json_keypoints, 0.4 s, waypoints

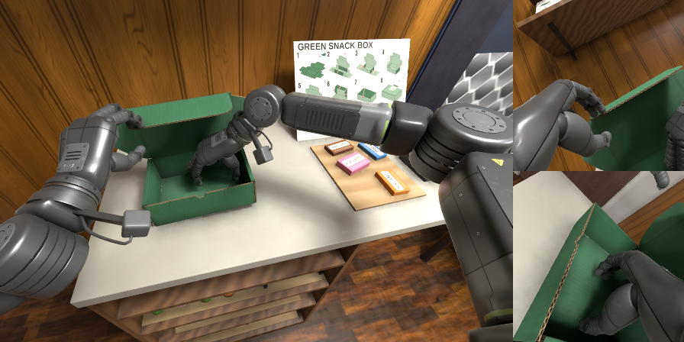R 557 -38 50, 14 -1 -99, 10 99 1, 71, tips 15 4 125, 23 89 126, 6 89 125, -10 40 66, -22 39 59. L 530 94 204, 81 -29 -50, -53 1 -85, 30, tips 15 -26 124, 23 -70 125, 6 -72 125, -10 -39 64, -21 -39 59. Base. Head -14 34. Camera 163 -22 447, 69 -20 -69, -24 -97 4
{"right": {"points": [539.6, -37.1, 169.3, 552.1, -83.0, 50.1, 561.2, 7.3, 50.9], "thumb": [14.9, 3.6, 124.8], "index": [23.4, 89.3, 125.7], "middle": [6.3, 89.4, 125.4], "ring": [-9.7, 39.7, 65.6], "little": [-21.5, 39.4, 59.2]}, "left": {"points": [432.4, 129.8, 264.8, 516.7, 94.7, 183.0, 543.0, 94.3, 225.6], "thumb": [14.9, -26.3, 124.3], "index": [23.3, -70.2, 125.1], "middle": [6.2, -72.4, 125.0], "ring": [-9.7, -39.3, 64.4], "little": [-21.4, -39.1, 59.0]}, "base": [0.0, 0.0, 0.000], "head": [-0.249, 0.601]}

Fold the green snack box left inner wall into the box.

{"right": {"points": [529.8, -79.3, 231.8, 543.7, -125.4, 112.9, 552.0, -34.9, 113.5], "thumb": [15.0, 3.7, 124.9], "index": [23.2, 89.5, 125.7], "middle": [6.2, 89.6, 125.4], "ring": [-9.8, 39.8, 65.3], "little": [-21.2, 39.5, 58.9]}, "left": {"points": [446.4, 179.5, 289.0, 502.2, 130.5, 192.0, 536.4, 132.5, 221.2], "thumb": [15.1, -27.1, 124.6], "index": [24.2, -66.4, 125.6], "middle": [6.2, -66.8, 125.2], "ring": [-9.7, -40.3, 65.4], "little": [-20.7, -38.8, 59.2]}}
